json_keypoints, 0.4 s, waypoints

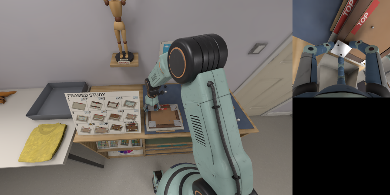R 464 138 56, -1 0 -100, -100 -1 1, 46, tips 0 -29 146, 27 16 146, -29 16 146. Base. Camera 44 205 737, 60 -4 -80, -7 -100 0
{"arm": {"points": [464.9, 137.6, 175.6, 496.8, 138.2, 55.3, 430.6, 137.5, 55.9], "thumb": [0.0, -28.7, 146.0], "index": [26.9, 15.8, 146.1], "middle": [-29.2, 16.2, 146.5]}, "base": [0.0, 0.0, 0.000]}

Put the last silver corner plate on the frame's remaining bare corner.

{"arm": {"points": [464.8, 137.6, 172.6, 499.4, 138.2, 52.3, 428.0, 137.4, 52.9], "thumb": [0.0, -32.7, 146.3], "index": [30.2, 17.0, 146.4], "middle": [-32.4, 18.4, 146.7]}, "base": [0.0, -0.2, 0.000]}
